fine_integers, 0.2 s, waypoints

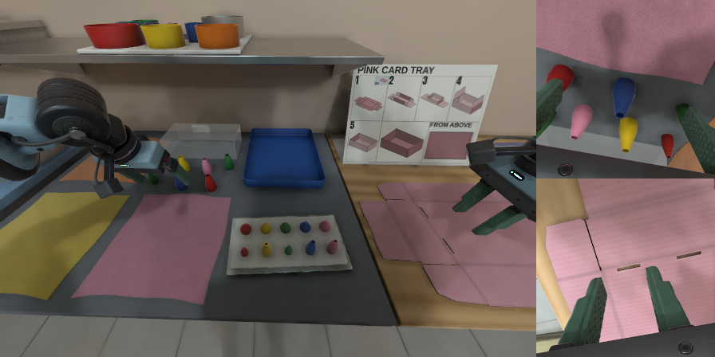R 412 -367 112, 1 1 -100, 100 1 1, 38. L 521 269 86, 33 -5 -94, 4 100 -3, 110. Base. Head 2 44. Camera 216 2 391, 72 2 -70, 3 -100 0
41171,-36690,11199,22065,22342,168,3778,52115,26917,8586,532,28012,-587,11000,0,0,0,287,7703

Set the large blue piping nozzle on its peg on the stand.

41157,-36683,11184,22067,22344,161,3778,52401,26988,8684,-34,27936,-232,11000,2,0,0,280,7702
